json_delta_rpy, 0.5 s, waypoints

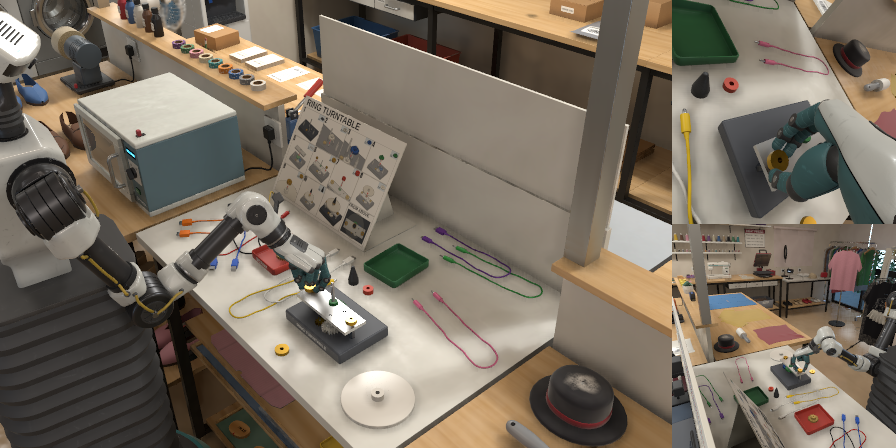R 484 -271 951, 0 1 -100, 72 -69 0, 19, tips 13 29 125, 24 63 125, 6 63 126, -9 41 57, -22 41 52. Camera -84 -1423 1955, 41 73 -55, 86 -51 -5

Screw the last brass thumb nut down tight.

{"arm": {"position": {"x": 0.5, "y": 0.8, "z": -0.4}, "rotation": {"roll": -0.2, "pitch": 0.5, "yaw": 30.2}, "grip": 0.29, "thumb": {"thumb_x": 1.4, "thumb_y": -4.4, "thumb_z": 0.0}, "index": {"index_x": 0.0, "index_y": 3.6, "index_z": 0.0}, "middle": {"middle_x": 0.0, "middle_y": 5.0, "middle_z": 0.0}, "ring": {"ring_x": 0.0, "ring_y": -0.5, "ring_z": 2.4}, "little": {"little_x": 0.0, "little_y": -1.0, "little_z": 2.2}}}
